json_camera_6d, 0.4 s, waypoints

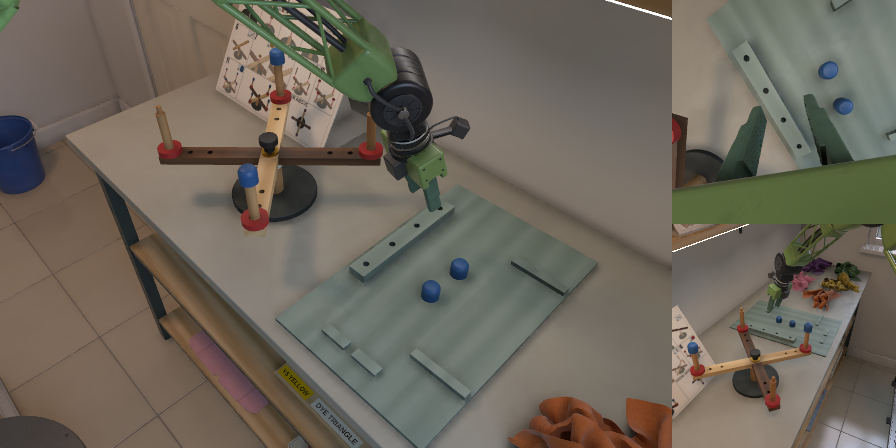R 153 -46 965, 28 59 76, 47 61 -64, 46. Base. Camera 773, -2 -72 -69
{"arm": {"position": [0.153, -0.046, 0.965], "rotation": [0.837, -0.537, 0.100, 0.467, 0.607, -0.643], "gripper": 0.046}, "base": [0.000, 0.000, 0.000]}

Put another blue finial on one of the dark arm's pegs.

{"arm": {"position": [0.213, 0.022, 0.958], "rotation": [0.846, -0.517, 0.128, 0.467, 0.604, -0.646], "gripper": 0.046}, "base": [0.000, 0.000, 0.000]}
